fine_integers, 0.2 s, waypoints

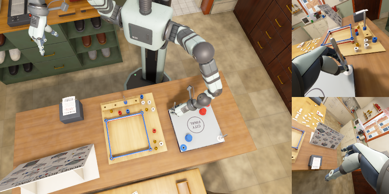R 519 -216 534, 0 0 -100, 100 0 0, 61, tips 13 -11 103, 13 89 104, 5 36 63, -8 34 55. L 417 326 91, -20 -42 -89, -90 44 0, 14, tips 13 -25 104, 20 -52 106, 6 -52 104, -9 -35 47. Base. Camera 829 333 1137, -37 -16 -92, -38 92 -1
51911,-21589,53427,-22203,-22216,39,6064,1269,-1062,10321,1314,8895,10388,516,3629,6259,-839,3374,5536,41749,32647,9056,14310,-23023,3582,1449,1292,-2493,10413,2039,-5188,10553,564,-5216,10449,-864,-3529,4715,0,0,0

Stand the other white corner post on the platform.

51907,-21598,53429,-22204,-22218,15,6111,1251,-1032,10330,1343,8898,10426,536,3688,6327,-842,3334,5586,41744,32679,8490,14148,-22772,3809,26,1446,-3647,10088,1841,-4474,10343,536,-4731,10241,-862,-3533,4707,-33,6,1
